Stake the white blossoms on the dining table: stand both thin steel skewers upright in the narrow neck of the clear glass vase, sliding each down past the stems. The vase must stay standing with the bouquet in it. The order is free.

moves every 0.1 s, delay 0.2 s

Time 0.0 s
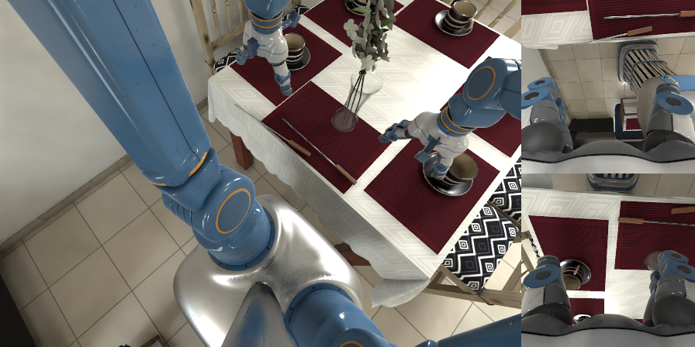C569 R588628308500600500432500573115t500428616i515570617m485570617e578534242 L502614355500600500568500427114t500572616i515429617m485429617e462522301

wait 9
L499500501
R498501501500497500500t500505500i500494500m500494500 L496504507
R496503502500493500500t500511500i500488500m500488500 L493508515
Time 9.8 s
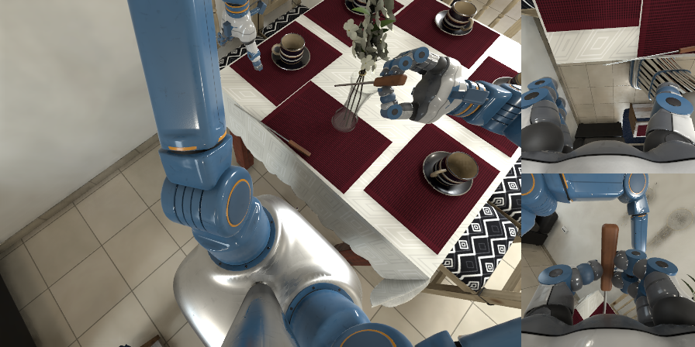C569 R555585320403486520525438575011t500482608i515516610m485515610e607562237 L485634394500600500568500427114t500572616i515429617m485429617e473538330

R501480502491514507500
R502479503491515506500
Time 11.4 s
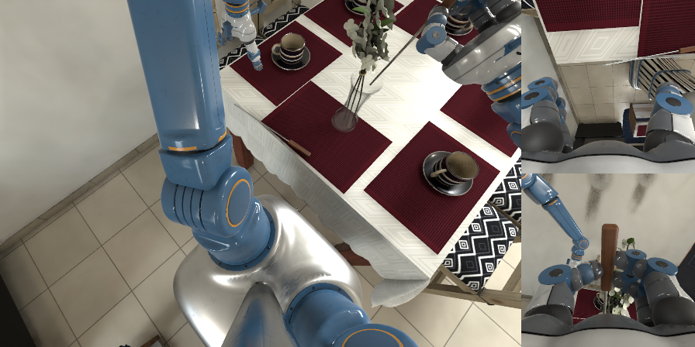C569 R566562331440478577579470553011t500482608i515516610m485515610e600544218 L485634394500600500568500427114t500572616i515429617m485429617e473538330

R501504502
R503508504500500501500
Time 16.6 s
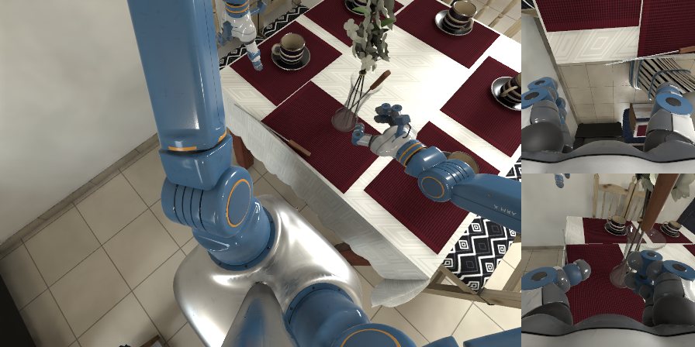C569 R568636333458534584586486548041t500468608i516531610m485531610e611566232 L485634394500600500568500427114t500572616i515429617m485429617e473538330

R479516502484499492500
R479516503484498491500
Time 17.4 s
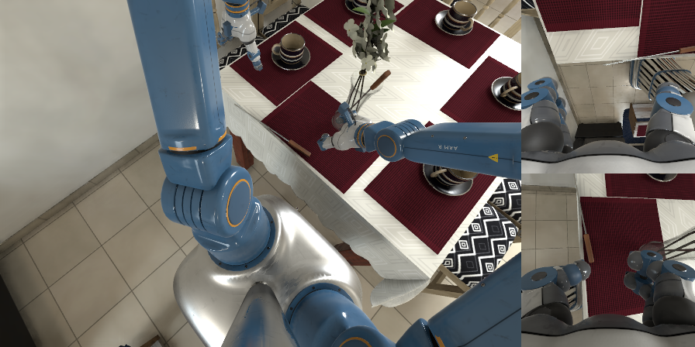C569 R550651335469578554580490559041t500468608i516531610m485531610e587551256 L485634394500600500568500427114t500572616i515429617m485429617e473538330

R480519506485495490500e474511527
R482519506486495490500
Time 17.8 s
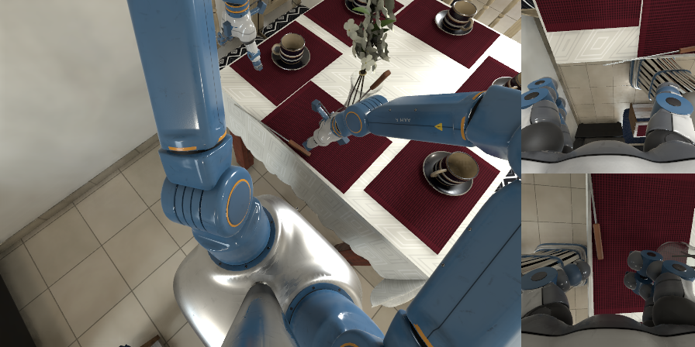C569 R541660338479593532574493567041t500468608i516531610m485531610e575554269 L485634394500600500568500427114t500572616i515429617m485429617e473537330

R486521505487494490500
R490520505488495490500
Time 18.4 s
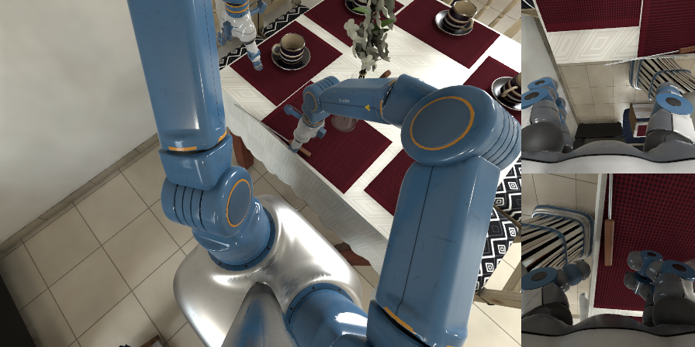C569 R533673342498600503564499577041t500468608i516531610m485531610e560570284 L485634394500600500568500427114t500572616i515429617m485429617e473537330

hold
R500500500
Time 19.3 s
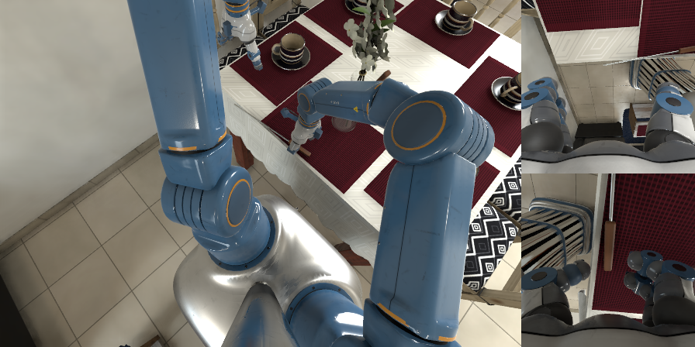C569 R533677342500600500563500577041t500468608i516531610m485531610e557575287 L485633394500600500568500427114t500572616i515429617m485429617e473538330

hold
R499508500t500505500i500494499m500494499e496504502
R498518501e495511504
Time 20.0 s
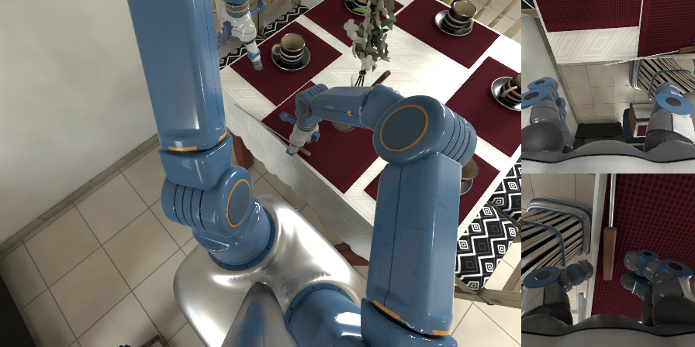C569 R533684343500600500563500577032t500472608i516526609m485527609e556580288 L485634394500600500568500427114t500572616i515429617m485429617e473538330

R500506500t500505500i500495500m500495500
Rt500505500i500495500m500495500
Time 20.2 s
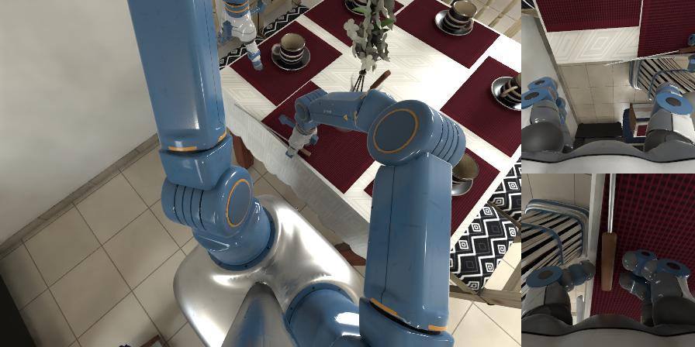C569 R532688343499600500563500577028t500474608i516524609m485525609e555583289 L485634394500600500568500427114t500572616i515429617m485429617e473538330

Ri500495500m500495500
Rt500505500i500495500m500495500
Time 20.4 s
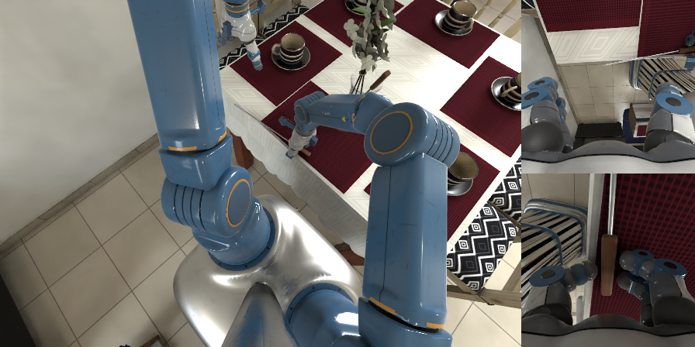C569 R532690343500600500563500577023t500477608i516522609m485523609e555584290 L485634394500600500568500427114t500572616i515429617m485429617e473538330

Rt500505500i500495500m500495500
Rt500505500i500495500m500495500
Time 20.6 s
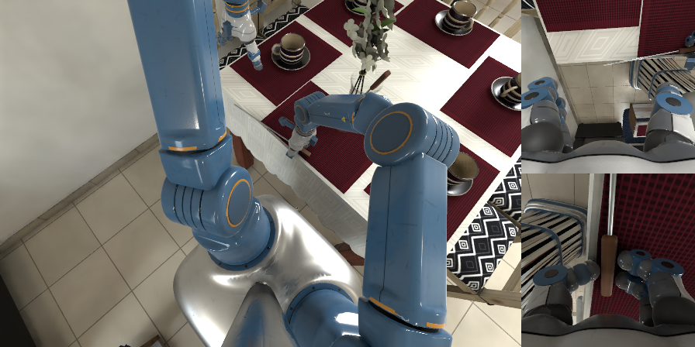C569 R532690343500600500563500577018t500479608i516519610m485520609e555584290 L485634394500600500568500427114t500572616i515429617m485429617e473538330

Rt500501499i500499499m500499499
Rt500504498i500496498m500496498
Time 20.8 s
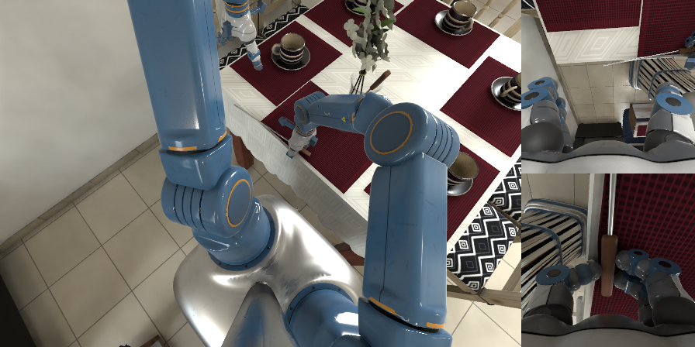C569 R532690343500600500563500577014t500481608i516517610m485518610e555584290 L485634394500600500568500427114t500572616i515429617m485429617e473538330

Rt500507495i500494496m500494496
Rt500508495i500493496m500493496
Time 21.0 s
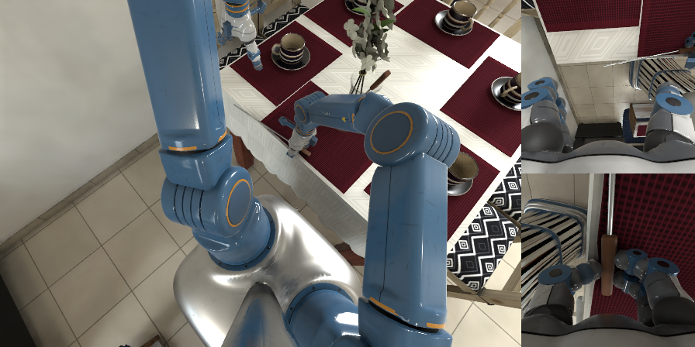C569 R532690343500600500563500577013t500482609i516517610m485517610e555584290 L485634394500600500568500427114t500572616i515429617m485429617e473538330

hold
R502496498
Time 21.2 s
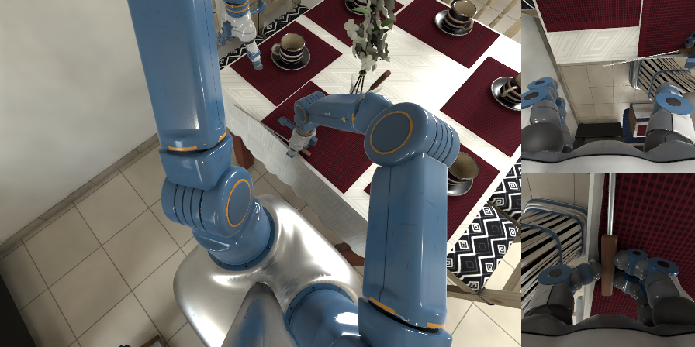C569 R532690343500600500563500577011t500482608i516516610m485516610e555584290 L485634394500600500568500427114t500572616i515429617m485429617e473538330

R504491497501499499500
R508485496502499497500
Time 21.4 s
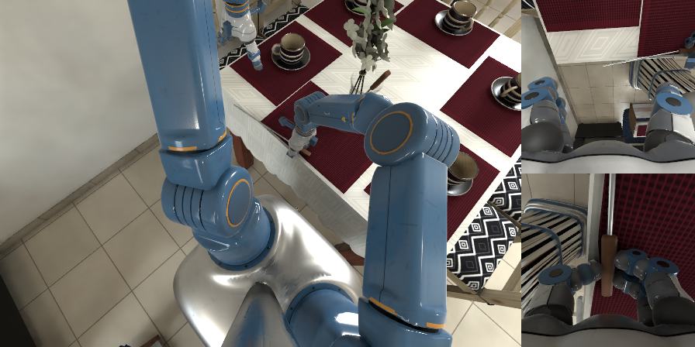C569 R532690343500600500563500577011t500483608i516516610m485516610e555584290 L485634394500600500568500427114t500572616i515429617m485429617e473538330

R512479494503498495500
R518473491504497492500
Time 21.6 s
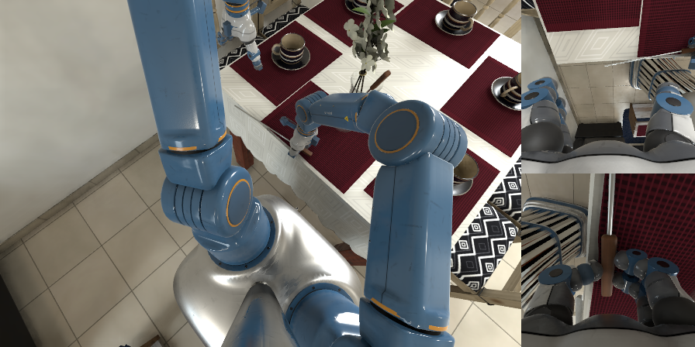C569 R534687342501600501563499578011t500483608i516516610m485516610e556582289 L485634394500600500568500427114t500572616i515429617m485429617e473538330

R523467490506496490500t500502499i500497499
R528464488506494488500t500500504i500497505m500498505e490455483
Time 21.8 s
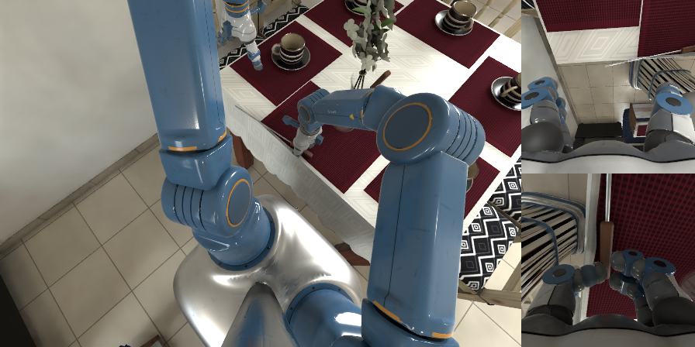C569 R537682341506600504561494579000t500488604i516511607m485511607e556577287 L485634394500600500568500427114t500572616i515429617m485429617e473538330

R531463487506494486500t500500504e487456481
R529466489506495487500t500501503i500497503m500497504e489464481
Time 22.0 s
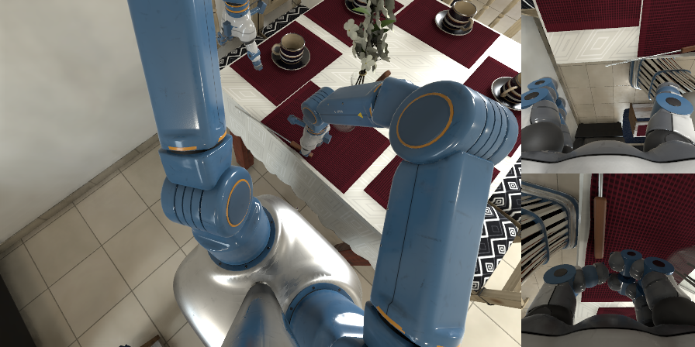C569 R543675338514599509557484581000t500489604i516510607m485510606e556567284 L485634394500600500568500427114t500572616i515429617m485429617e473538330

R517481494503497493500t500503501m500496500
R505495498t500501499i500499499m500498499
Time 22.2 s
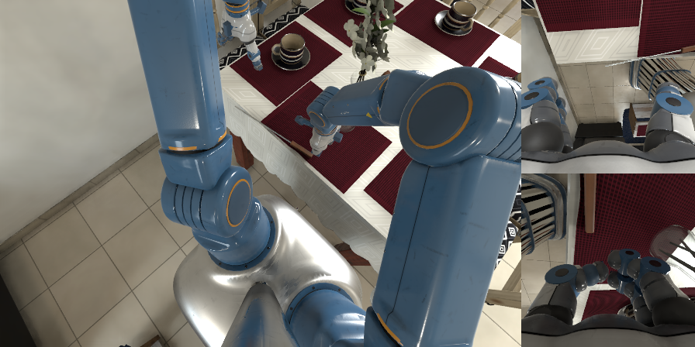C569 R550666336523596515551475582000t500489607i516509611m485510611e553558280 L485634394500600500568500427114t500572616i515429617m485429617e473538330

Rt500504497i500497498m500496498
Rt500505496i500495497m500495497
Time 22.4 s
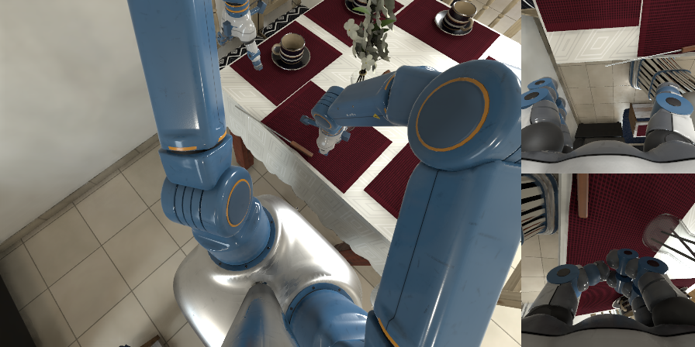C569 R552663335526595517549472583000t500490608i516507611m485508611e551552277 L485633394500600500568500427114t500572616i515429617m485429617e473538330

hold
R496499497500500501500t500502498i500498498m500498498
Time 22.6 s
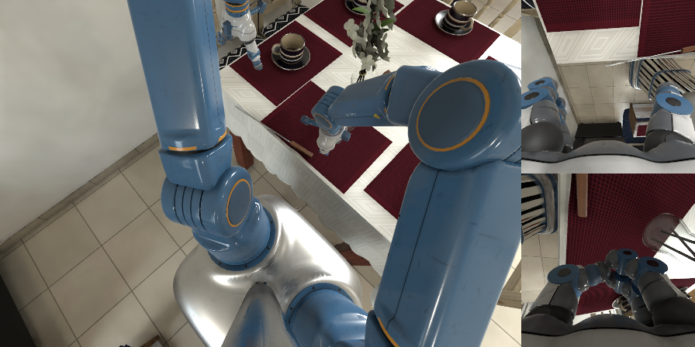C569 R552663335527595517549472583000t500492606i516506610m485507610e551552277 L485633394500600500568500427114t500572616i515429617m485429617e473538329

R487500494499501502500t500491502i500509501m500510502
R476500492498502504500t500479504i499521501m500520501
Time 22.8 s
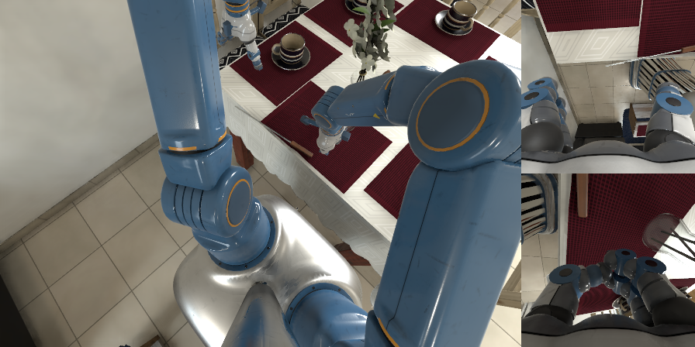C569 R552663335526595517549472583000t500493605i516505609m485505609e552553277 L485633394500600500568500427114t500572616i515429617m485429617e473538330

R464499490496502507500t500478503i499524500m500524500
R460501495494503510500t500483501
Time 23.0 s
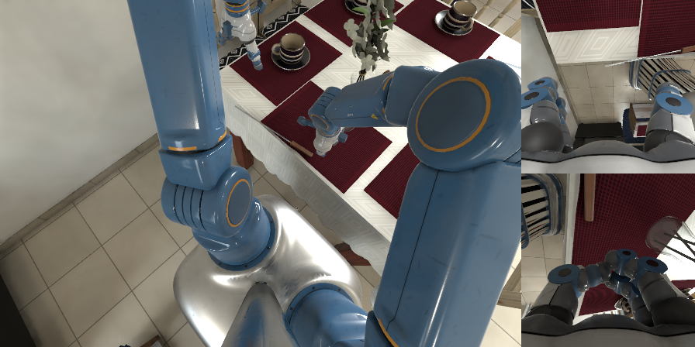C569 R548663333524596516550474582000t500490606i516507609m485508610e551552277 L485633394500600500568500427114t500572616i515429617m485429617e473538330

R463507507493505513500t500489500i500513500m500513500
R474516516493505513500m500507500e511531516
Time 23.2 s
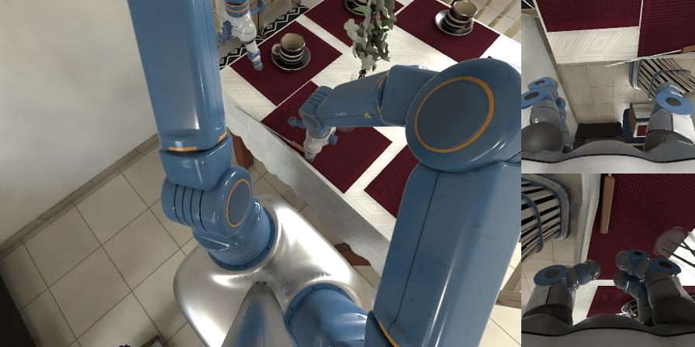C569 R540663331519598512553480582023t500476608i515521610m485521610e551552277 L485633394500600500568500427114t500572616i515429617m485429617e473538330

R493525520494504510500t500496500e512538517
R506527519496503507500i500502500e513537514
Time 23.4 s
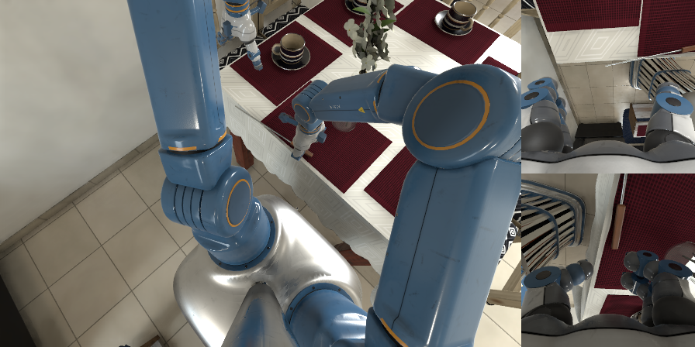C569 R532665334509599506558490581036t500470608i515528609m485529610e553556280 L485633394500600500568500427114t500572616i515429617m485429617e473538330

R509522514498501504500
R507514508
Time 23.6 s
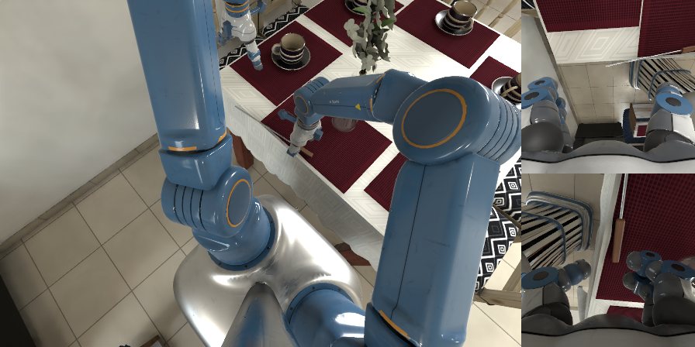C569 R532672338503600501561497579040t500468608i515530610m485530610e555565283 L485633394500600500568500427114t500572616i515429617m485429617e473537329

R504507503
R501501501
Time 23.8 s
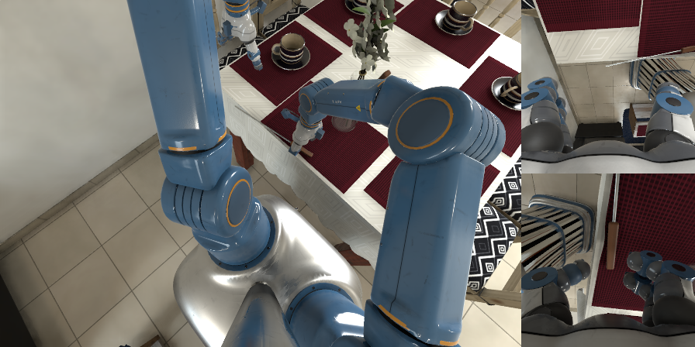C569 R534676341500600500561500579041t500467608i515531610m485531610e557572286 L485633394500600500568500427114t500572616i515429617m485429617e472537330

hold
hold
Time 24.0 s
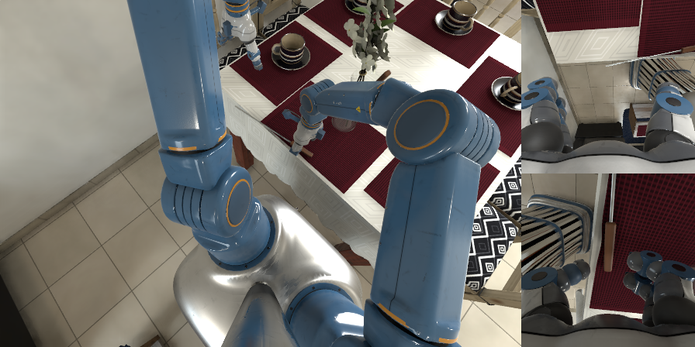C569 R535677342500600500561500579041t500467608i515531610m485531610e558573286 L485633394500600500568500427114t500572616i515429617m485429617e473538330

R500508501500500501500t500505500i500495500m500494500
R499517502
R499522502t500505500i500495500
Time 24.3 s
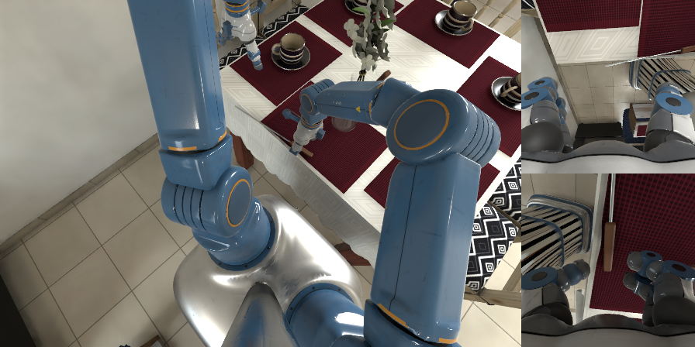C569 R535677342500600500561500579041t500467608i515531610m485531610e558573286 L485633394500600500568500427114t500572616i515429617m485429617e473538330

R499523502t500506500i500495500m500495500
R500519501t500502499i500498499m500498499
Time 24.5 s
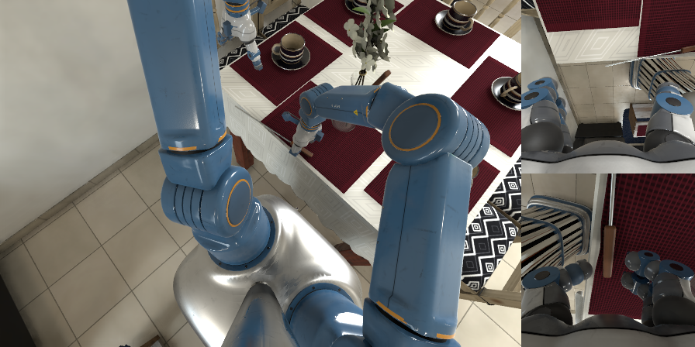C569 R534682342499600500561500579034t500471608i515528610m485527610e558577287 L485633394500600500568500427114t500572616i515429617m485429617e473538330

R500512500t500504498i500497498m500496498
R501506502t500501499i500499499m500499499
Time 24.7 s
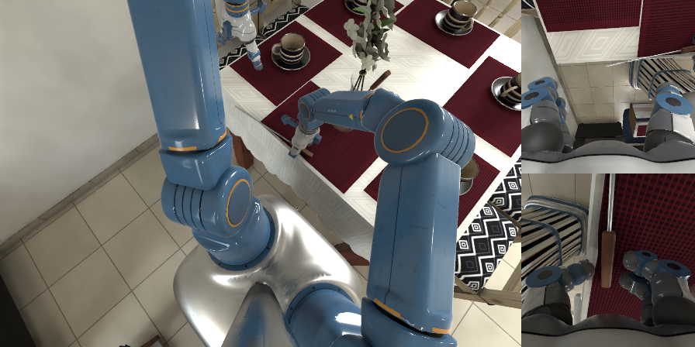C569 R534687342499600500561500579029t500473608i515525610m485525610e557581288 L485633394500600500568500427114t500572616i515429617m485429617e473538330

R503502504500499500500t500503499i500498499m500497499
R505500506500497500500t500505498i500496499m500496499
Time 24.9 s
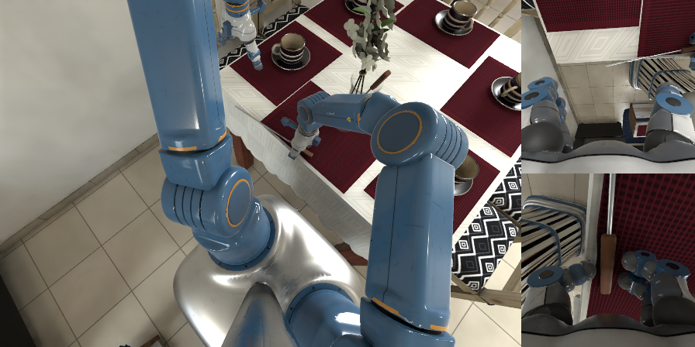C569 R534689343499600500561500579027t500475607i515524609m485524609e557583289 L485633394500600500568500427114t500572616i515429617m485429617e473538330

R506500507500496500500t500506497i500495498m500495498e499504501
R505500507500497500500t500499501i500501501m500501501e498504501
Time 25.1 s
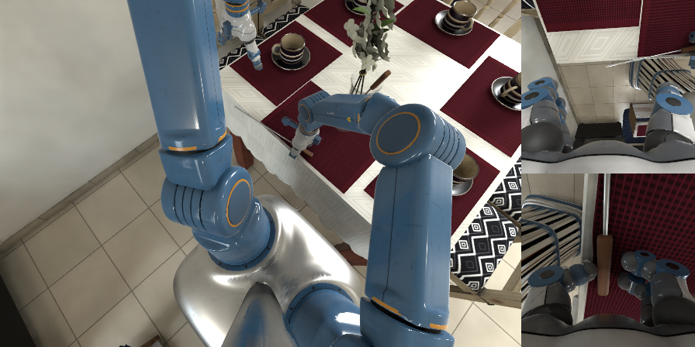C569 R535689344499600500560501580025t500476607i515524608m485523608e557585289 L485633394500600500568500427114t500572616i515429617m485429617e473538330

R503500506500498500500i500501501
Ri500502502
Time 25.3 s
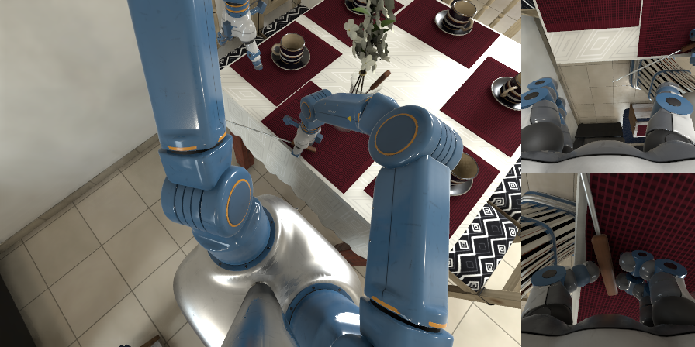C569 R536690346499600500558501582019t500479605i515521607m485520608e557586289 L485634394500600500568500427114t500572616i515429617m485429617e473538330

R500500500501499500500
hold
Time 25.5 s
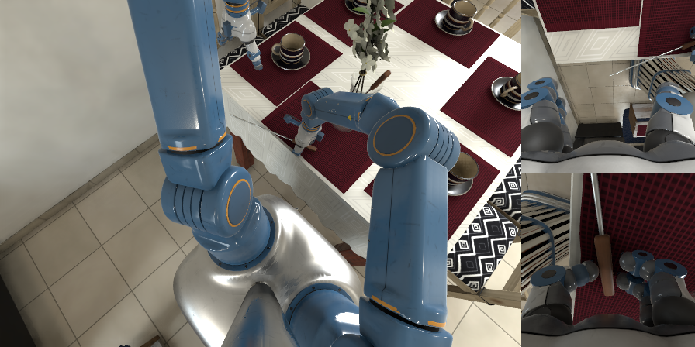C569 R537690347499600500557501582023t500477607i515522608m485522609e557587289 L485634394500600500568500427114t500572616i515429617m485429617e473538330

hold
hold
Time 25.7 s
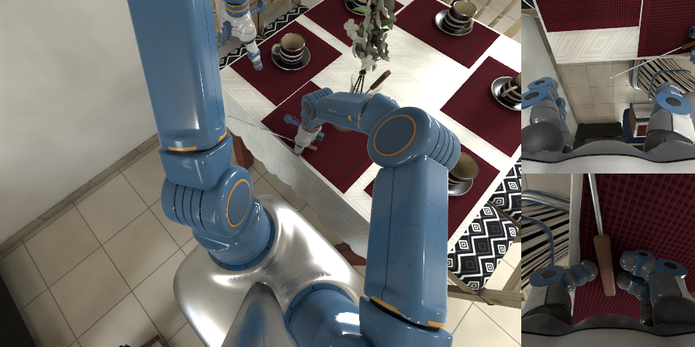C569 R537690347499600500556500583024t500476607i515523609m485523609e557587289 L485633394500600500568500427114t500572616i515429617m485429617e473538330

R500500499500497500500t500504500i500496500m500496500
R500501499500495500500i500495500m500495500
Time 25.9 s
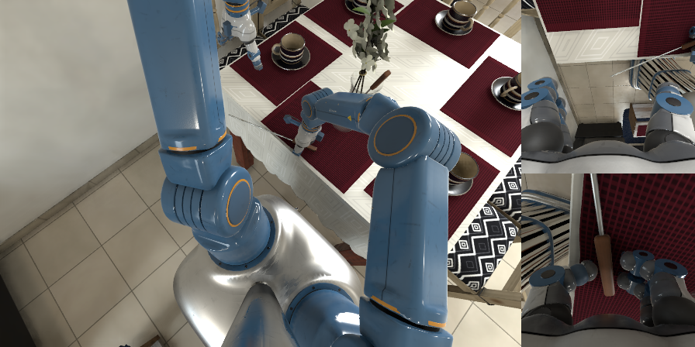C569 R537690347499600500556500583024t500476607i515523609m485523609e557587289 L485633394500600500568500427114t500572616i515429617m485429617e473538330

R500500499500496500500t500504500i500495500
Rt500504501i500495500m500495500
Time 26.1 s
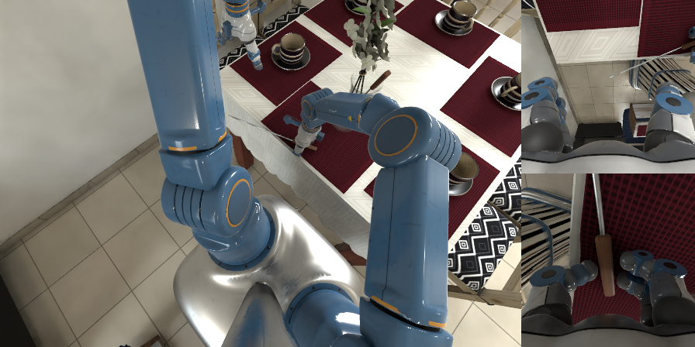C569 R537690347499600500554500584022t500477607i515522610m485522609e558587289 L485633394500600500568500427114t500572616i515429617m485429617e473538330

Rt500504501i500495500m500495500
Rt500501500i500495500m500497500
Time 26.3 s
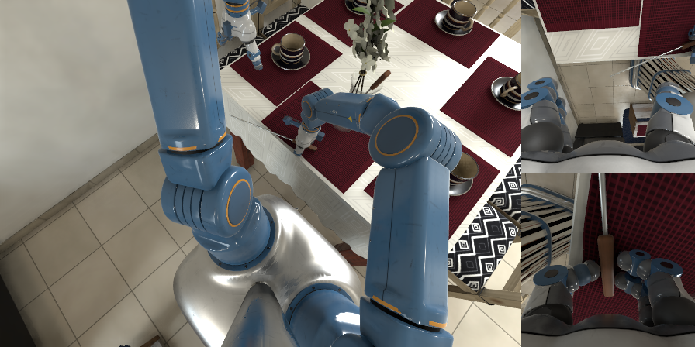C569 R537690346499600500551500586017t500479607i515519610m485519609e558587289 L485633394500600500568500427114t500572616i515429617m485429617e473538330

Rt500499500i500494502m500501500
Rt500503498i500497498m500497498
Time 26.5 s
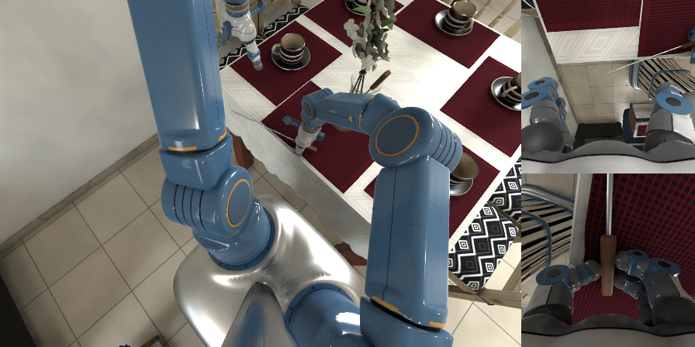C569 R537690346499600500551500586014t500481608i515517610m485517610e558587289 L485633394500600500568500427114t500572616i515429617m485429617e473538330

R500501500t500506496i500496496m500495497
Rt500509495i500495494m500493496
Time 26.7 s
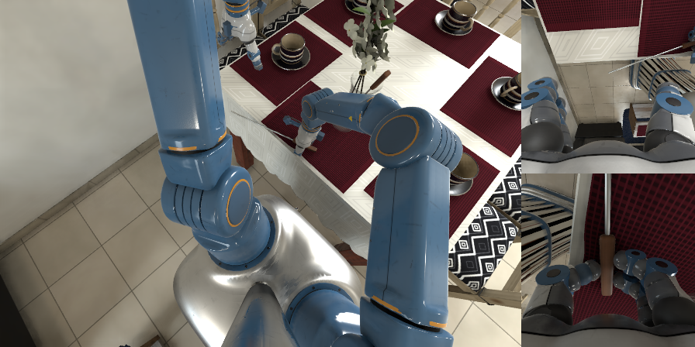C569 R537690346499600500551500586014t500480608i515515611m485517610e558587289 L485633394500600500568500427114t500572616i515429617m485429617e473538330

hold
R500497500500501500500t500507496i500495496
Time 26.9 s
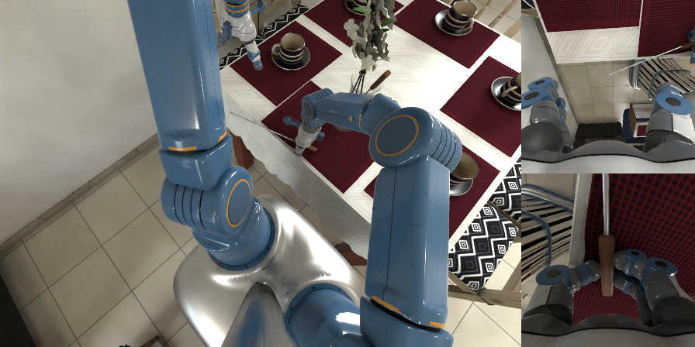C569 R537690346499600500551500586012t500481608i515515610m485516609e558587289 L485633394500600500568500427114t500572616i515429617m485429617e473538330

R500495500500503500500
R500492500500505500500
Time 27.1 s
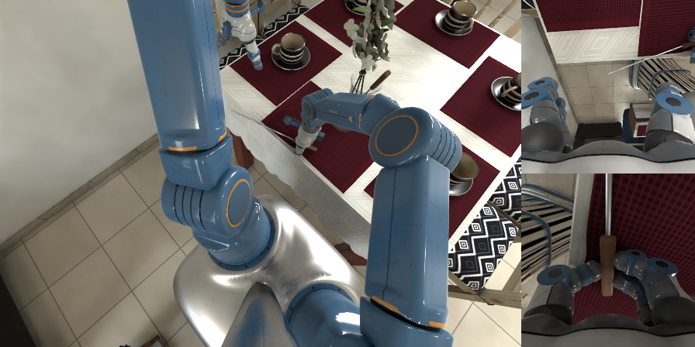C569 R537690346499600500552500586011t500482607i515515610m485516609e558587289 L485633394500600500568500427114t500572616i515429617m485429617e473538330

R501491500500508500500
R502489501500510500500
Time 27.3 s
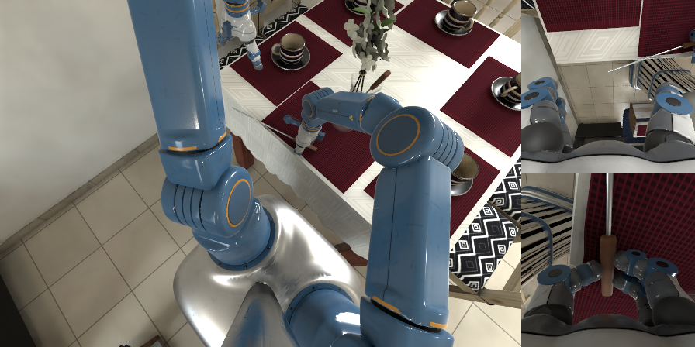C569 R537689346499600500554500584011t500482607i515515610m485516609e558586289 L485634394500600500568500427114t500572616i515429617m485429617e473538330

R504489500500510500500
R506488498500510500500
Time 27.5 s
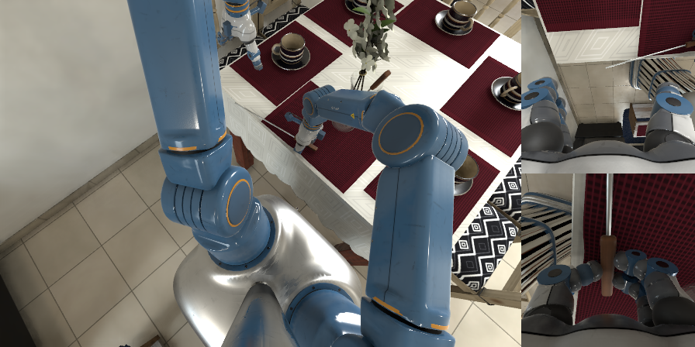C569 R538687347499600500560500580011t500482607i515515610m485516609e558585289 L485633394500600500568500427114t500572616i515429617m485429617e473538330

R507489497500509500500
R505493498500505500500
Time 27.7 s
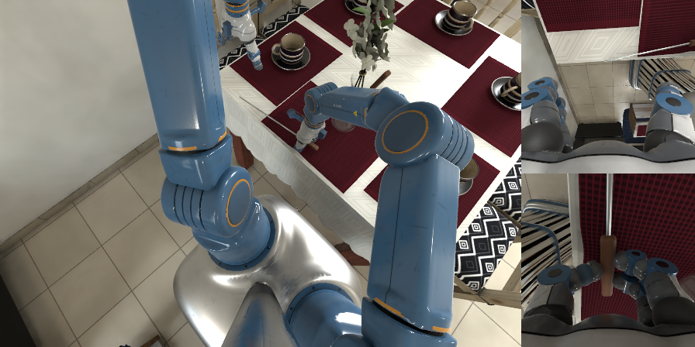C569 R539684346499600500566500575011t500482607i515515610m485516609e558583288 L485634394500600500568500427114t500572616i515429617m485429617e473538330

hold
R500499500
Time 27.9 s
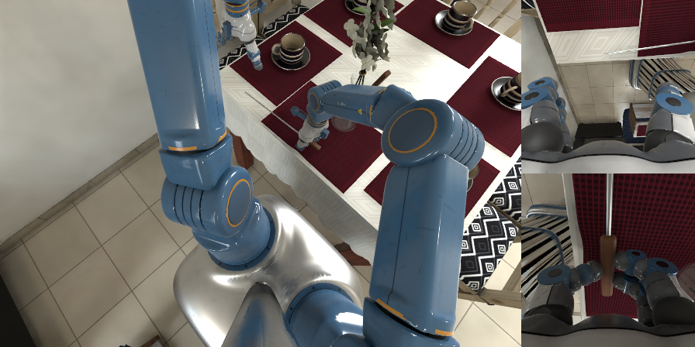C569 R540682346499600500570500571011t500482607i515515610m485516609e559580288 L485633394500600500568500427114t500572616i515429617m485429617e473538330

hold
R500499500
R502496499500500499500
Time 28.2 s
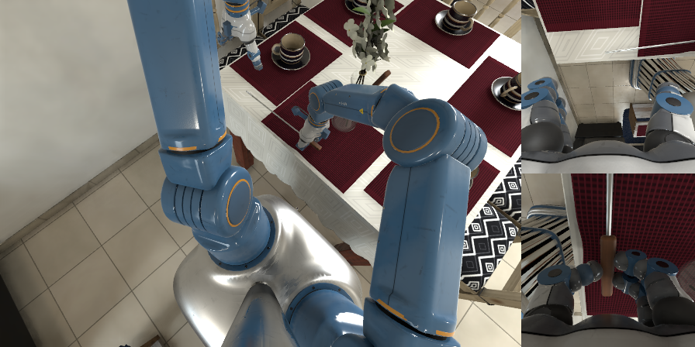C569 R540682346499600500571500571011t500482607i515515610m485516609e560580287 L485634394500600500568500427114t500572616i515429617m485429617e473538330

R504491497
R508485495501499497500
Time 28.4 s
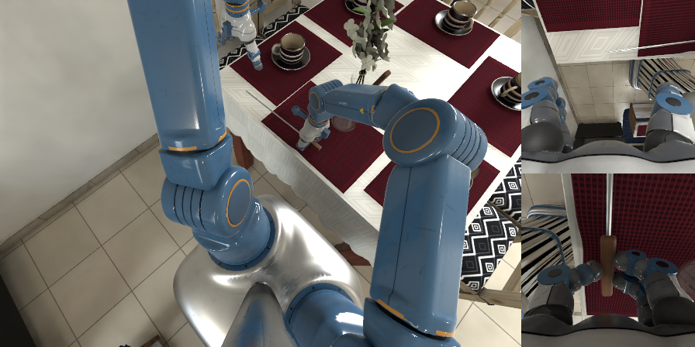C569 R541681346499600500571500571011t500482607i515515610m485516609e560580287 L485633394500600500568500427114t500572616i515429617m485429617e473538330

R512479493502497494500
R518473490504496491500e494465489
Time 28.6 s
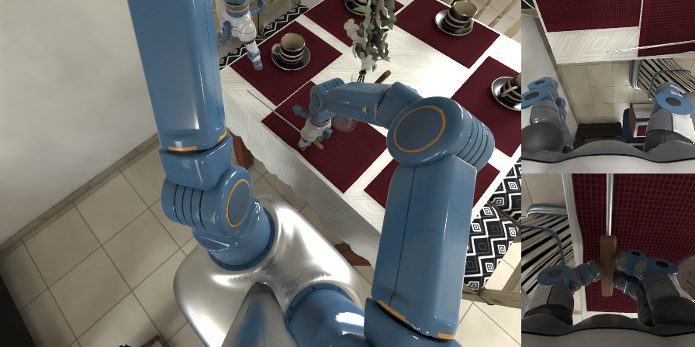C569 R542679345501600500571499571011t500482607i515515610m485516609e560578287 L485634394500600500568500427114t500572616i515429617m485429617e473538330

R524469487505495488500
R528466486505493486500
